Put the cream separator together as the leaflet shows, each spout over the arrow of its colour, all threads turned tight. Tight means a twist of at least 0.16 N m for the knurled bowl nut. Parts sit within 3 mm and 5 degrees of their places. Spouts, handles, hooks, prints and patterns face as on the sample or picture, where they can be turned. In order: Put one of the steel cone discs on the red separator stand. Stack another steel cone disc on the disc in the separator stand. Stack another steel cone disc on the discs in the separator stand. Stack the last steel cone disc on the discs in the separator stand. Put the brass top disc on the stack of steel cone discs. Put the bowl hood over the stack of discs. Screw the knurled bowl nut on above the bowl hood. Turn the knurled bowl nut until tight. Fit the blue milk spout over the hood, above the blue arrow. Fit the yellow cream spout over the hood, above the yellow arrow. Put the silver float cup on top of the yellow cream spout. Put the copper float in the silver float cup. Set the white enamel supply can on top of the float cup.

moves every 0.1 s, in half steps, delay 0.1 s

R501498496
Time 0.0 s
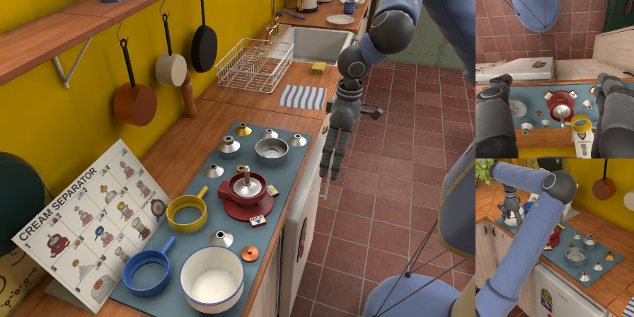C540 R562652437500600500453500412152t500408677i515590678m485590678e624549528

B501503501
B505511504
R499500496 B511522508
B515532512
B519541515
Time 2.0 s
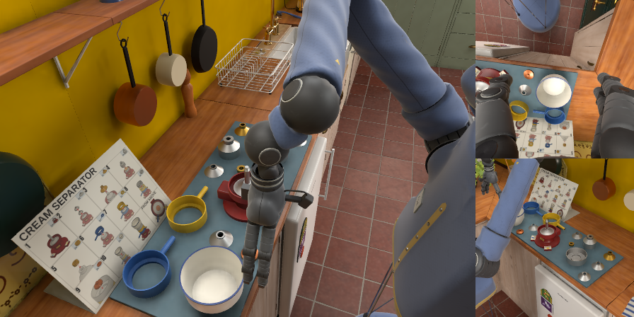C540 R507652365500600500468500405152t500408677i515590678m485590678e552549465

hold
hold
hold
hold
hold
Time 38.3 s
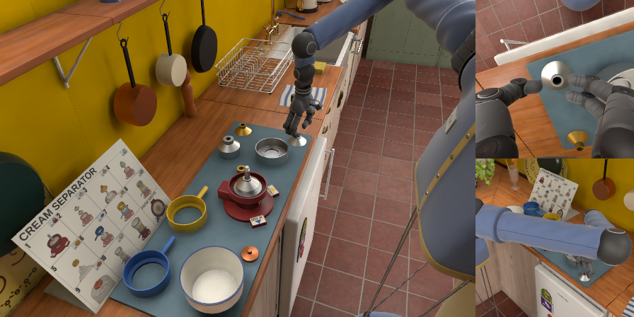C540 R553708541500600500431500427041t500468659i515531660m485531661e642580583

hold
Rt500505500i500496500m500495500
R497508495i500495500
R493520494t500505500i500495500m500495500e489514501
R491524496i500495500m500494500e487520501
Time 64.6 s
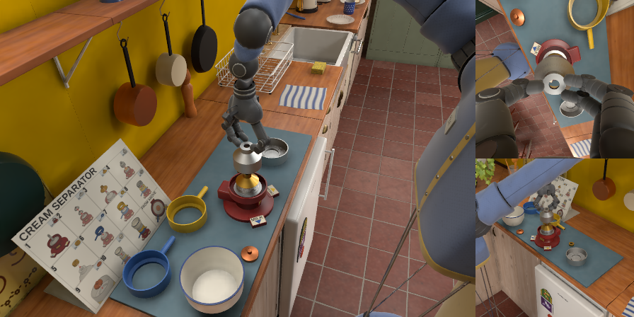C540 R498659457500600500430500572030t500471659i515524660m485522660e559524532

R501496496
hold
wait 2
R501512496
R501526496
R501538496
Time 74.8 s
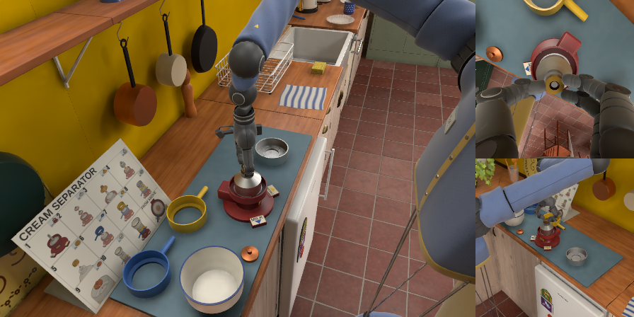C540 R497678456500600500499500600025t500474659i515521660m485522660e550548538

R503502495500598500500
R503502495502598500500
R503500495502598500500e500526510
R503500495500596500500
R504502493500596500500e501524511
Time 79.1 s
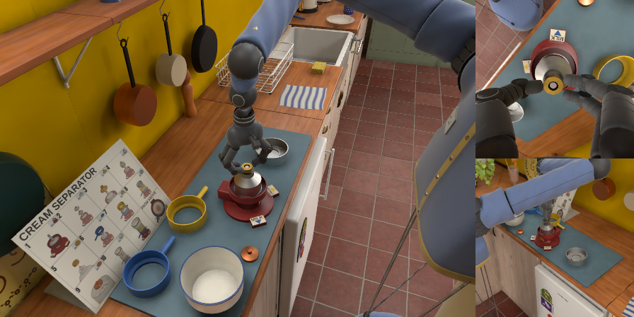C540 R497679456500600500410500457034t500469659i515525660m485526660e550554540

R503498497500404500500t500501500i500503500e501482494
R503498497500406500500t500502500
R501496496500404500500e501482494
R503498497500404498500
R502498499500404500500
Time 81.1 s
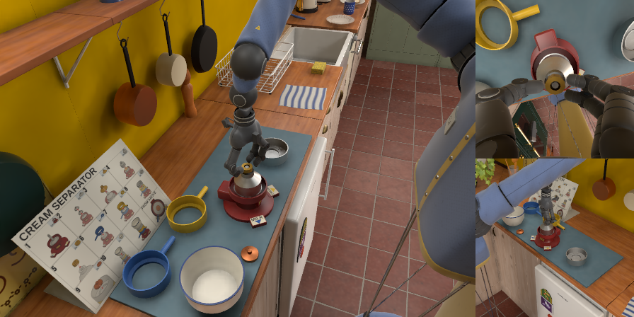C540 R497680456500600500569500572036t500470659i515528660m485528660e549531528

R501498496500402500500
R500496498500400500500e498478483
R500498498500400500500
R501498496500400500500
R501498496500402500500e497480479
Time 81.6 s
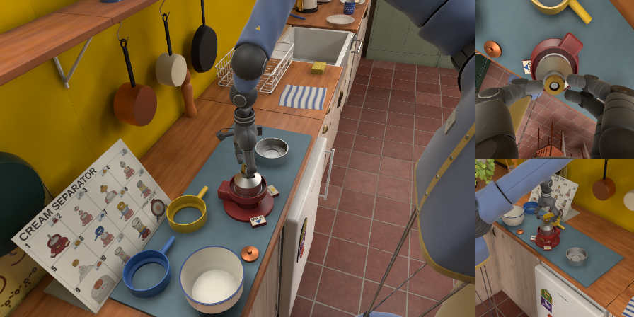C540 R497680456500600500474500596036t500470659i515528660m485528660e549525522

R501496496500412500500e500500500
R501498496500428500500e502542535
R500498498500454500500e502554544
hold
hold
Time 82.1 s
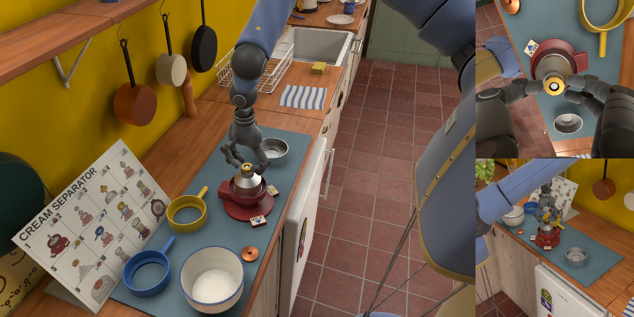C540 R497680456500600500421500562036t500470659i515528660m485528660e549528525

hold
hold
R502498499
hold
R504498501
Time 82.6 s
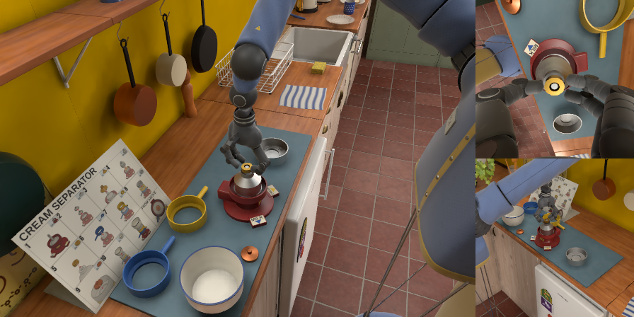C540 R497680456500600500422500562036t500470659i515528660m485528660e549529525

hold
hold
hold
Rt500505500i500495500m500495500
R501498496500504500500
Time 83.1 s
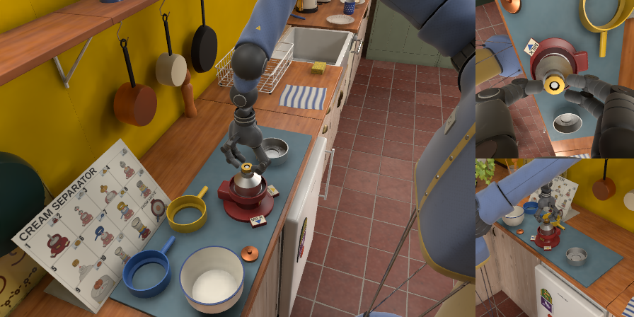C540 R498680456500600500422500562036t500470659i515528660m485528660e549529526

R501498496500506500500t500504500i500495500m500495500
R500498498500506500500t500498500i500495500m500495500
R500498498500506500500i500495500m500495500
R500498498500506500500i500495500m500499500
R501498496500508500500i500495500
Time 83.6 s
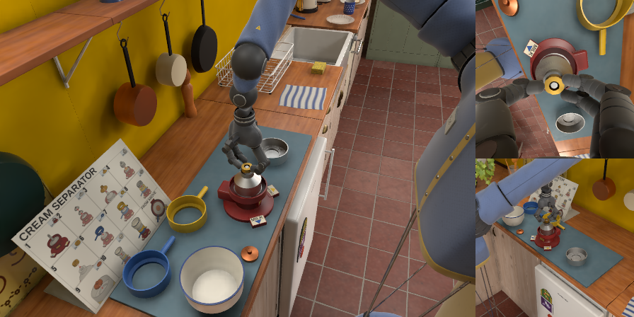C540 R497680456500600500425500566027t500471659i515520660m485521661e549529526

R503498497502516500500t500504499i500499499m500497499
R503498497502532500500t500507498i500497498m500495498
R505498497500552500500t500509497i500495497m500493497
R503498497500574500500t500506497i500495497m500494497
R503498497500592500500t500505498e500524516
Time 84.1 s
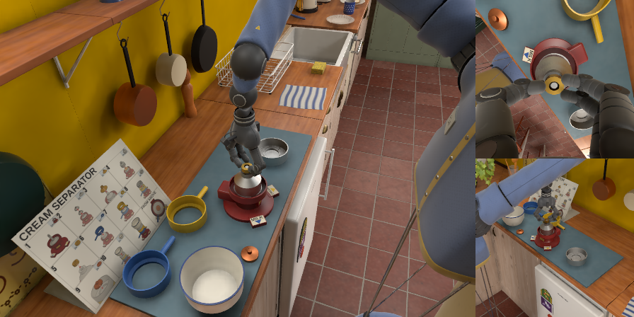C540 R497680456500600500449500586025t500473659i515520660m485521661e549531528

R503498497500598500500
R503498497500600500500t500506498i500494497m500493497
R503498497502600500500t500506497e500528516
R503498495501596502500
R503498495501596502500e501524515
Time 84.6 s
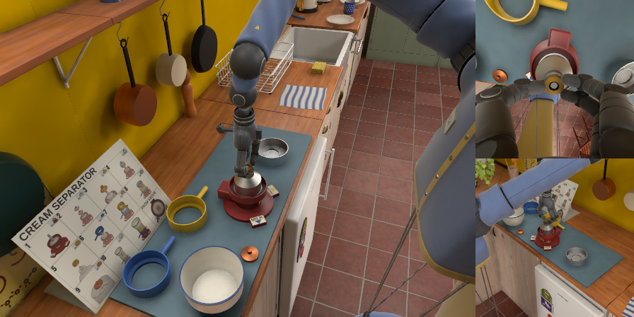C540 R498680456500600500536500593025t500473658i515520660m485521661e550537532

R503498495500596500500
R503498495500596500500e501524513
R501498494500596500500
R501498494500594500500e501522513
R501498494500596500500
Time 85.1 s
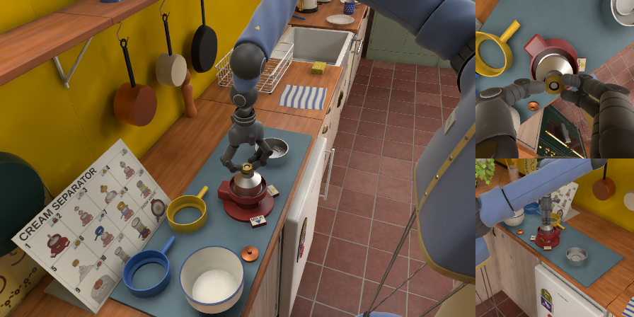C540 R498680456500600500595500530025t500473658i515520660m485521661e550543535

R501498494502596500500
R501498494502596500500e500524510
R501498494500596502500
R501498494500596502500e503522513
R499498496500596500500
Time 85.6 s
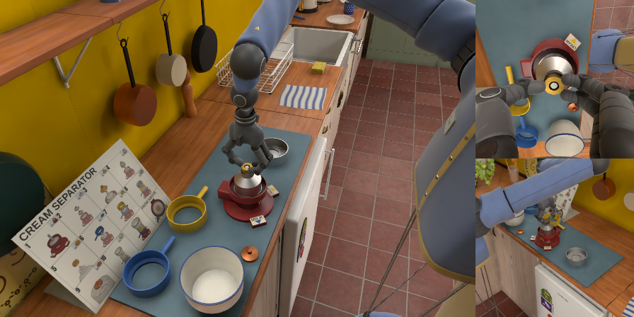C540 R498680456500600500583500444025t500473658i515520660m485521660e550549538

R499498496500594500500
R499498496500596500500e501520506
R499498496500596500500
R499498496502596500500
R501498496502596500500e500522508
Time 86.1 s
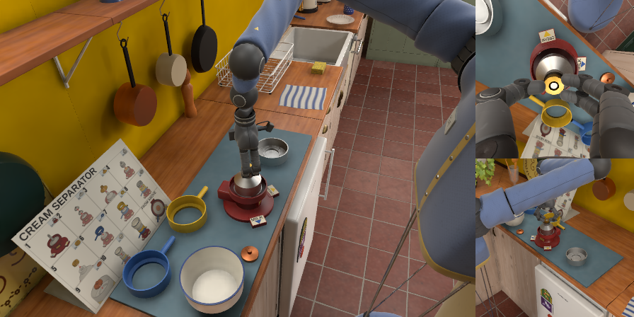C540 R498680456500600500509500400025t500473658i515520660m485521660e550553540

R501498496500594500500
R500498498500596500500e503520511
R500498498500596500500
R500498498502596500500e502520509
R500498498500594502500
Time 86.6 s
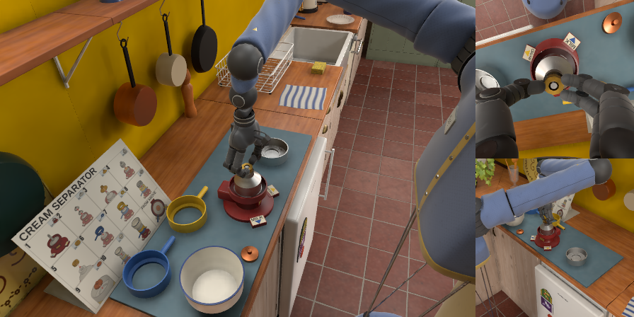C540 R497680456501600500429500430025t500473658i515520660m485521660e550559541

R503498497500596502500e504516507
R503498497500588500500e500498500
R503498497500574500500e498480491
R503498497500552500500
R503498497500526500500
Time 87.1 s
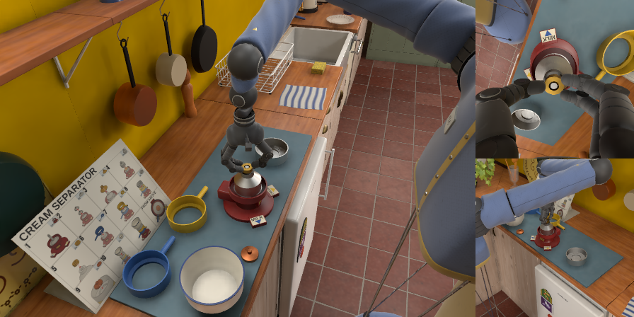C540 R497680456500600500400500500025t500473658i515520660m485521661e550559542

hold
hold
R503498497500496500500t500505499i500496498m500494497e500496498
R503498497500490500500t500502499i500498499m500498499
R503498497500476500500t500499500i500501500m500501500
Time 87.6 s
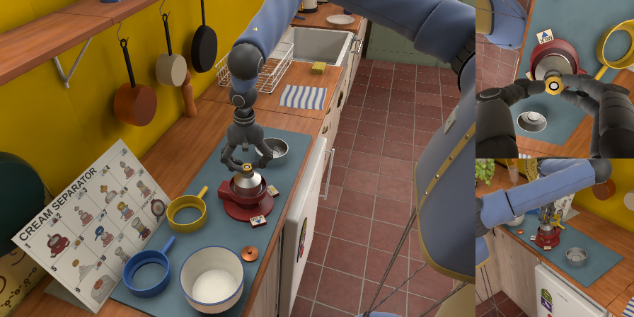C540 R497680456500600500400500506025t500473658i515520660m485521661e550558541

R503498497500460500500t500498500i500502500m500502500
R503498497500434500500t500496500i500503500m500503500e499490494
R501498496500412500500t500495500i500504500m500504500
R501498496500402500500t500497500i500508499m500507499
R501498496500400500500t500500501i500506499m500505499e499484494
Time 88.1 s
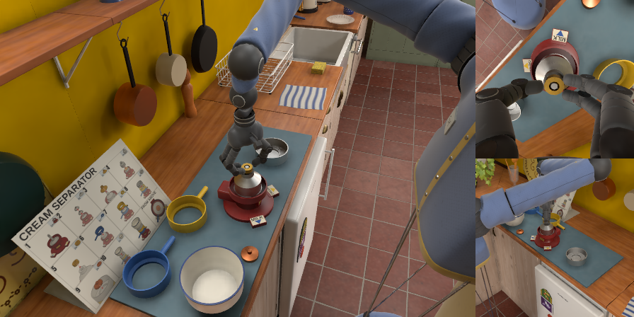C540 R497680456500600500413500451033t500469658i515524660m485525661e550555540

R503496497500402500500i500503500
R503496497500400500500t500501500
R503498497500400500500e501484494
R500498498500402500500
R501496496500402500500e500480492
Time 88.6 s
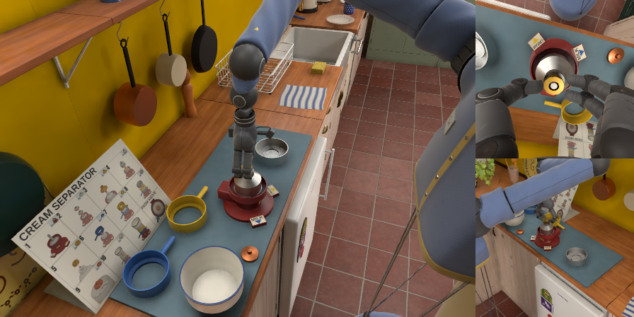C540 R498680456500600500486500401037t500469658i515528660m485529660e550550538

R503496497500402500500
R502496499500402500500
R502498499500400500500e500480490
R502498499500400500500
R502496499500402500500
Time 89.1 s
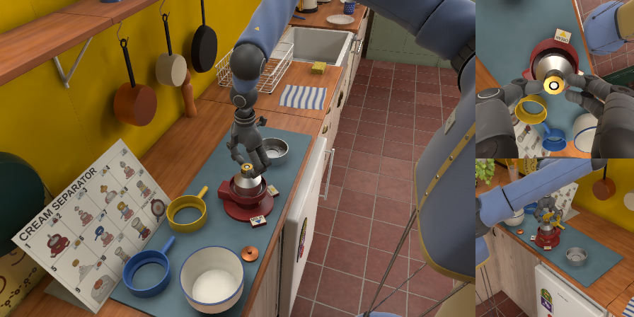C540 R498680456500600500571500429037t500469658i515528660m485529660e550544536

R501498496500402500500e500484492
R500498498500400500500
R500496498500402500500e500480490
R502496499500402500500
R503498497500402500500e499482487
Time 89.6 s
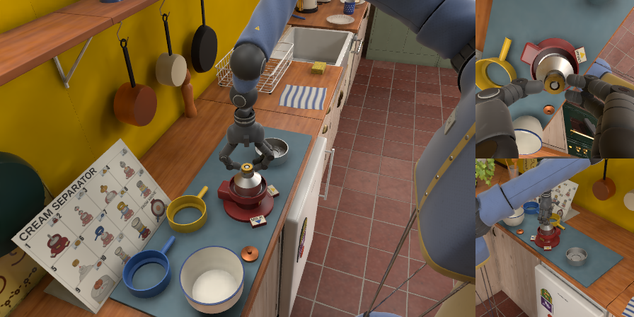C540 R498680456500600500599500513037t500469658i515528660m485529660e549538532

R500498498500400500500
R500496498500402500500e501480488
R500496498500402500500
R500496498500400500500e499480485
R500496498500400500500
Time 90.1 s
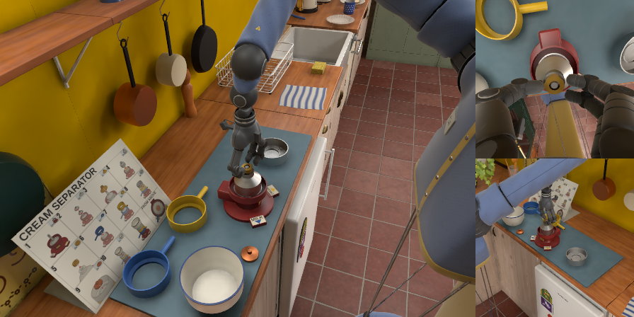C540 R498680456500600500549500587037t500469658i515528660m485529660e549532528

R501498496500402500500e498480485
R501498496500402500500
R500496498500402500500
R502498499500402500500e500480482
R501498496500408500500e499494494
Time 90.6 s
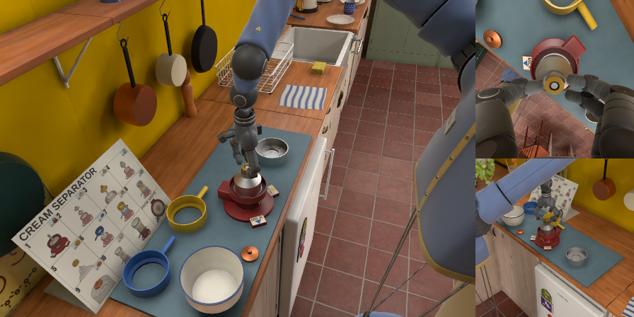C540 R497680456500600500460500591037t500469658i515528660m485529660e549526524

R501496496500426500500e501518515
R500496498500450500500
R500498498500476500500
hold
hold
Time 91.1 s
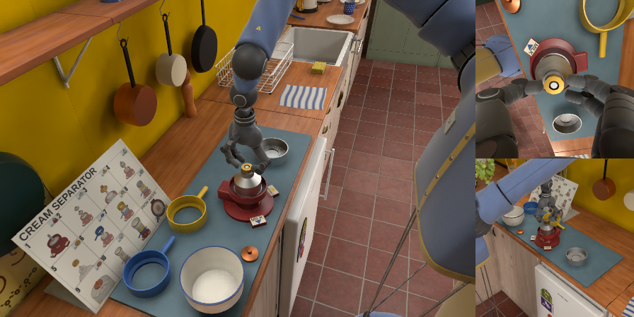C540 R497680456500600500421500562037t500469658i515528660m485529660e549526523

hold
R502498499500502500500t500505500i500495500m500495500
R502498499500506500500
R502498499500506500500t500504500i500495500m500495500
R501498496500506500500t500498500i500495500m500495500
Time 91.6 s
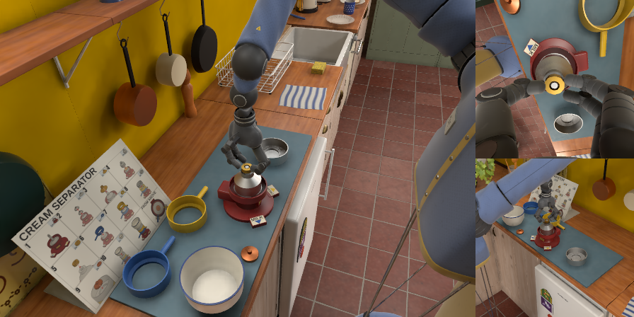C540 R498680456500600500423500563029t500473658i515524660m485525660e549526524

R501498496500506500500i500495500m500495500
R501498496500506500500i500495500m500495500
R500498498502508500500t500501500i500499500m500500501e499518512
R503498497502516500500t500503499i500499499m500499499e500534525
R503498497500534500500t500506498i500497498m500497498e502544533
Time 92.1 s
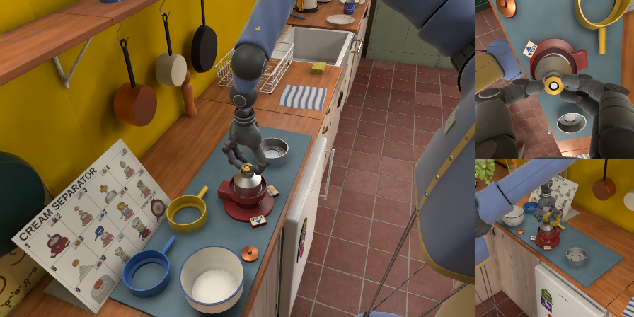C540 R497680456500600500426500567026t500471658i515520660m485521660e549527525

R502498499500552500500t500507497i500495497m500495497
R502498499500574500500t500505499i500496498
R503498497500592500500t500506498i500495497
R503498497500600500500i500494497m500494497e502528519
R505498497502600500500
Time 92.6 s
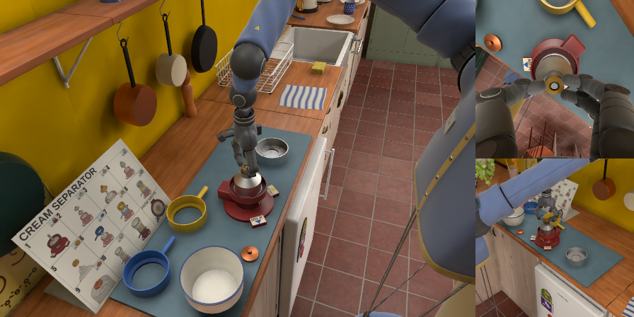C540 R497680456500600500482501598025t500474658i515520660m485522660e550536531

R505498497502598500500
R503498495502598500500e500526516
R505498495500596500500
R503498495500594500500e501522513
R503498495500596500500
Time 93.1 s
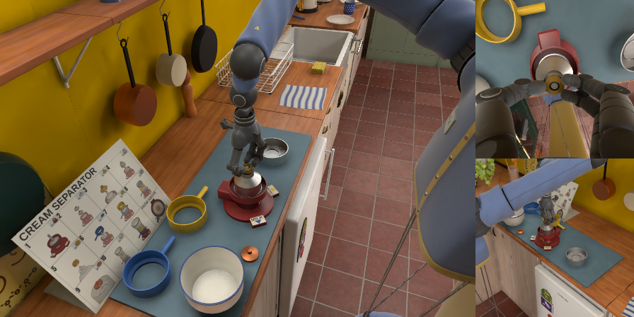C540 R497680456500600500567500574025t500474658i515520660m485521660e550542535

R503498495502594500500
R503498495502594500500e498522508
R503498495500596500500
R502498492500596500500e500522510
R502498492500596500500e499518506
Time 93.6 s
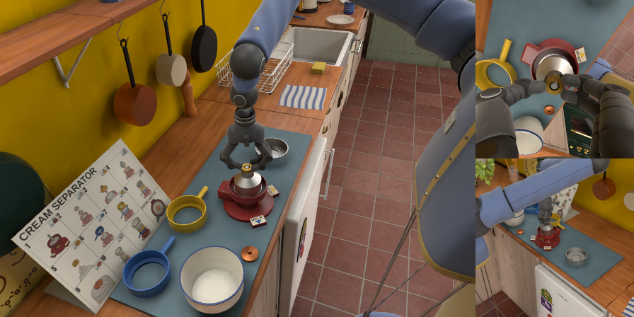C540 R498680456500600500600500495025t500474658i515520660m485521660e550548538

R502498492500592500500e499518506
R501498494500590500500e500504500
R501498494500588500500
R499498494500592500500
R499498494500594500500e500522508
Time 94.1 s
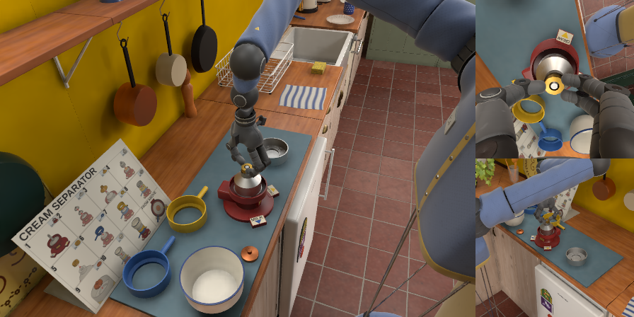C540 R498680456500600500562500421025t500474658i515520660m485521660e550550538

R499498494500594500500
R499498494500596500500e500520508
R499498496500596500500
R499498496500594500500
R499498496500596500500e502520509
